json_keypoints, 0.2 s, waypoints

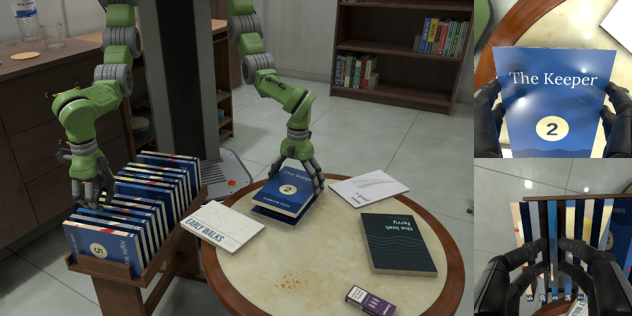R 581 -359 576, 0 0 -100, -81 59 -1, 14, tips 18 -15 146, 18 15 147, -18 16 147, -18 -16 147. L 595 196 516, 0 0 -100, 78 63 0, 126, tips 19 75 145, 18 -74 146, -18 -74 146, -18 75 145. Base. Camera 1478 -254 1150, -83 26 -49, 31 95 -4
{"right": {"points": [580.5, -358.9, 696.1, 594.9, -369.4, 576.2, 567.2, -349.1, 576.0], "thumb": [18.3, -15.4, 146.5], "index": [18.4, 15.0, 146.8], "middle": [-18.4, 15.6, 146.8], "ring": [-18.4, -15.7, 146.7]}, "left": {"points": [594.4, 196.1, 636.1, 651.4, 241.7, 516.0, 538.1, 149.5, 516.1], "thumb": [18.6, 74.9, 145.2], "index": [18.4, -74.0, 145.8], "middle": [-18.4, -74.0, 145.8], "ring": [-18.4, 74.7, 145.4]}, "base": [0.0, 0.0, 0.000]}

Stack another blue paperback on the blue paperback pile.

{"right": {"points": [582.5, -355.3, 678.1, 597.2, -365.9, 558.2, 569.0, -345.4, 558.0], "thumb": [18.3, -15.2, 146.4], "index": [18.4, 15.2, 146.5], "middle": [-18.4, 15.6, 146.1], "ring": [-18.4, -15.8, 146.9]}, "left": {"points": [595.3, 196.8, 623.3, 649.3, 239.0, 503.0, 541.9, 151.9, 503.6], "thumb": [18.5, 47.7, 151.1], "index": [18.4, -35.7, 152.0], "middle": [-18.4, -35.7, 152.0], "ring": [-18.4, 31.1, 151.3]}, "base": [0.1, 0.0, 0.000]}
